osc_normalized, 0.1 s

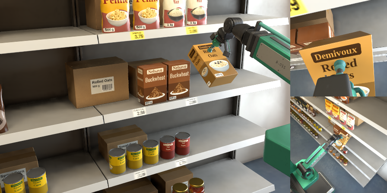R 684 20 263, 74 7 -67, 8 -100 -1, 0. Camera -555 971 577, 85 -41 -34, -44 -90 -2

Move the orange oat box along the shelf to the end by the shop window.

[0.028, -0.148, -0.022, 0.004, -0.062, 0.009, 1.00]
